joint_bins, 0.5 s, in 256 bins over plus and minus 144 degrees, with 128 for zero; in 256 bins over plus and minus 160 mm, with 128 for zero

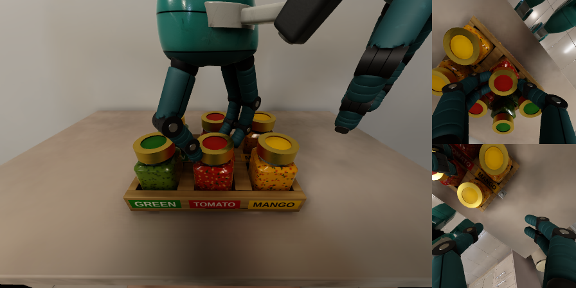R joints 99 67 -80 125 101 -82 124, 356 -161 136, -1 -1 -100, 69 -72 0, 71, tips 0 -45 145, 12 43 147, -12 43 147. L joints 100 37 -81 113 -87 81 -133, 347 2 93, 0 0 -100, -66 75 0, 39, tips 0 29 145, 12 -28 146, -12 -27 146. Torso joints 482. Base. Head 0 35. Camera 196 0 194, 82 0 -57, 0 -100 0

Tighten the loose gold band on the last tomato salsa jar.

128 128 128 128 128 128 128 145 128 128 128 128 128 128 128 128 128 128 128 128 128 128 128 137 84 128 156 139 128 105 135 128 106 135 128 128 128 128 128 128
